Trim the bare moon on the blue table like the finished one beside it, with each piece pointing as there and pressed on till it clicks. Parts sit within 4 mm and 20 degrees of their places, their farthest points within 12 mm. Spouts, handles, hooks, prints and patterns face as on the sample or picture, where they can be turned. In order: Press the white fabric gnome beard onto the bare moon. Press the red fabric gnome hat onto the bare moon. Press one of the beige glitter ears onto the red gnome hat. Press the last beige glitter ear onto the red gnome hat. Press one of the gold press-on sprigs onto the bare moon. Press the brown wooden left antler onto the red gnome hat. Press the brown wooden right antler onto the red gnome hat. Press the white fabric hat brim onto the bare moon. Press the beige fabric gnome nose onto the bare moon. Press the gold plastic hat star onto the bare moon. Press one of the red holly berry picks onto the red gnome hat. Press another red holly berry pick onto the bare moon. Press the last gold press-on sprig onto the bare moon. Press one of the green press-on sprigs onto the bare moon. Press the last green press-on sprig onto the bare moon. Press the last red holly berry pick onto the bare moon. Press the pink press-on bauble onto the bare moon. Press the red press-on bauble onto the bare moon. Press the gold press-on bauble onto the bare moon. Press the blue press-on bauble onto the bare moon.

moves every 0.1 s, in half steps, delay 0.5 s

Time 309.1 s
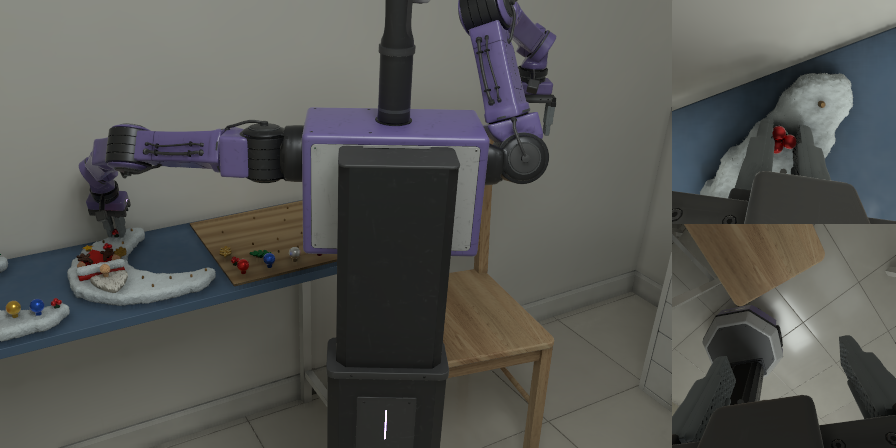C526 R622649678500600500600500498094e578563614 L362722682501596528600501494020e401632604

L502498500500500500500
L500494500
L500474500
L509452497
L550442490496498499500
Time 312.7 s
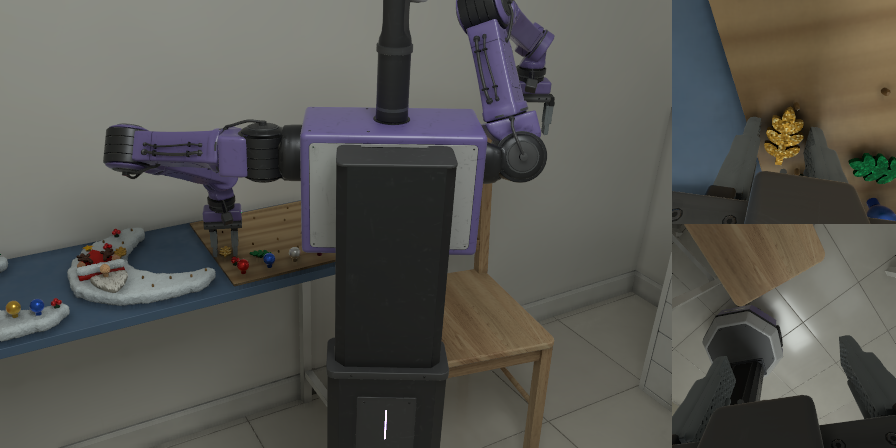C526 R622648679500600500600500498094e578563614 L435728667501600500599499511040e400632603

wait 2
L502478500
L494456501
L461436504500498500500
L420434504500496500500
L382444506500494500500
L357458508500494500500
L345474508500492502500
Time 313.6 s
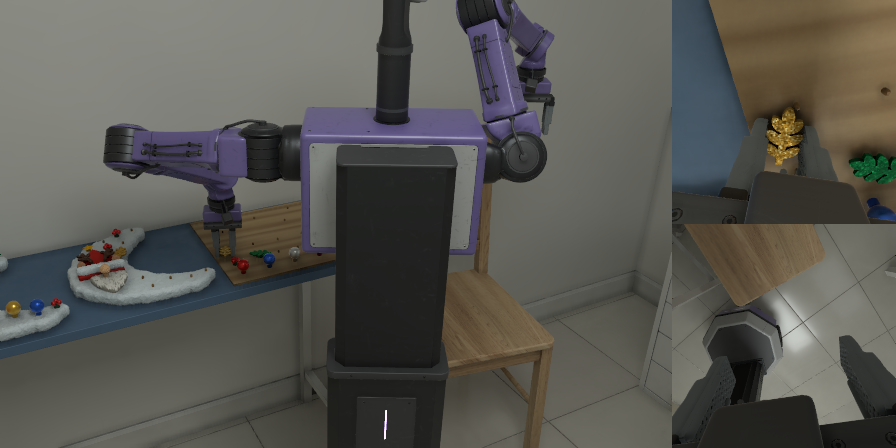C526 R622648679500600500600500498094e578563614 L436727667501600500599499511029e400631602

L341482510500492502500
L339488509500492502500
L339492509502492502500
L343500508502492502500
L353506510
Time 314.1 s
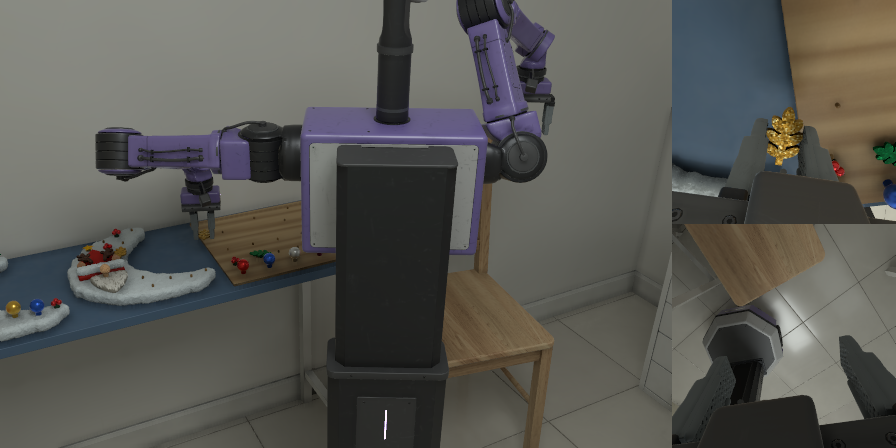C526 R622648679500600500600500498094e578563614 L416715668501600500599499514029e399630591

L379514508500496502500
L412518507
L451516505
L477510503
L494504501502500502500
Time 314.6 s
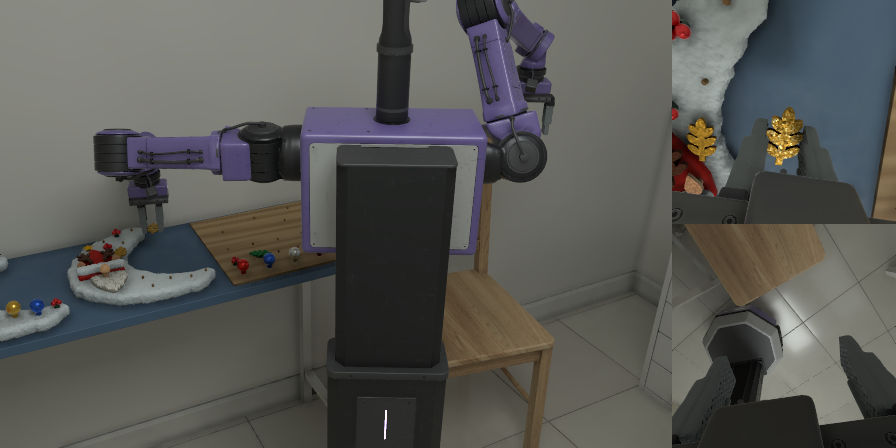C526 R622648679500600500600500498094e578563614 L383713670501600500598499519029e399630594

hold
hold
hold
L500512498
L500522498498500500500
